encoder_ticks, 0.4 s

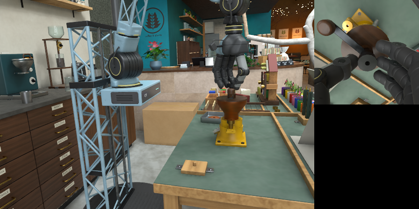R joints 27 16 7 115 -1 51 -147, 569 -194 226, -2 3 -100, -60 80 4, 29, tips 0 -26 175, 30 23 177, 0 27 178, -30 25 177. Torso joints 480. Camera 544 -1109 349, -28 94 -21, 96 27 -6
2361,2226,2126,3357,2041,2632,370,29,0,-26,175,30,23,177,0,27,178,-30,25,177,480

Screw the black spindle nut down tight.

2331,2221,2087,3361,2063,2625,596,13,0,-9,170,30,14,175,0,13,175,-30,16,175,480
